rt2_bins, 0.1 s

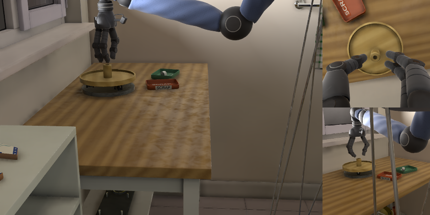R 900 -145 924, -1 0 -100, 0 100 0, 49, tips 0 -37 177, 15 35 178, -15 35 178. Base. Camera 68 1378 1255, 35 -88 -30, -93 -37 -1

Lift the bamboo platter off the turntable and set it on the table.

0 130 127 125 128 128 128 172 128 128 128 128 128 128 128 128 128 128 128 128
